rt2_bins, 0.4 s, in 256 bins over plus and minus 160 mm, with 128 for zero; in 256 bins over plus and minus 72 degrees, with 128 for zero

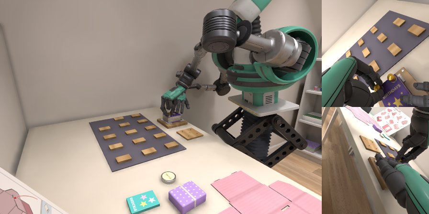R 338 -135 1, 10 27 -96, 32 90 29, 29, tips 55 104 74, 27 141 100, 4 154 102, -18 145 97, -40 124 84. L 426 -13 62, 2 1 -100, -97 -24 -2, 6, tips 16 -36 124, 23 -57 125, 5 -56 124, -10 -41 57, -22 -41 52. Base. Camera 578 820 362, -13 -94 -31, -99 13 -1

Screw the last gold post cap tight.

0 128 128 128 128 128 128 219 128 128 128 127 126 130 128 128 128 128 128 128 128 128 128 128 129 128 127 128 43 255 128 128 128 128 129 127 128 128 128 128 128 128 128 128 128 128 128 128
